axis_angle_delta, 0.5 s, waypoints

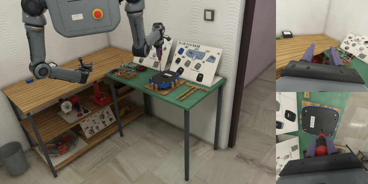R 413 -441 273, 0 1 -100, -83 55 1, 30. L 458 118 272, 99 -8 -6, -8 -100 0, 50. Base. Camera -1214 -107 933, 86 -7 -51, -14 -98 -11

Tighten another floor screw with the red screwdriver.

right position: -0.1 5.4 0.0; rotation: 0.00 0.00 1.00 58.6; gripper: 0.0
left position: 0.0 0.0 0.0; rotation: 0.02 -0.03 -1.00 0.7
base: 0.0 0.0 0.0
